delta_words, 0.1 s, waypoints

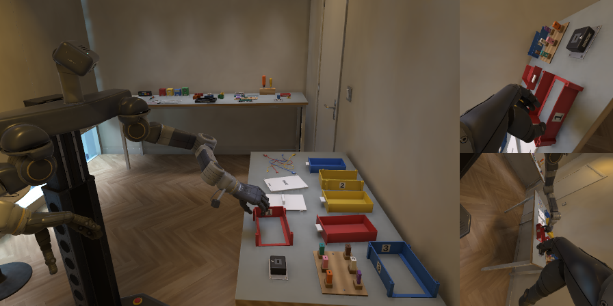R -394 479 612, 43 90 -9, 44 -13 89, 96, tips 15 -12 123, 21 106 124, 4 106 125, -13 107 122, -28 104 102. L 77 642 1021, 26 90 36, -93 13 34, 33, tips 15 -23 124, 21 -71 125, 4 -71 125, -12 -71 122, -27 -74 110. Base. Camera 1570, -1 36 93, 100 4 0

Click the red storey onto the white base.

R right 1 tipaway 0 L down 40 tipaway 0 close 9t500496500i500506500m500506500r500507500l500506500
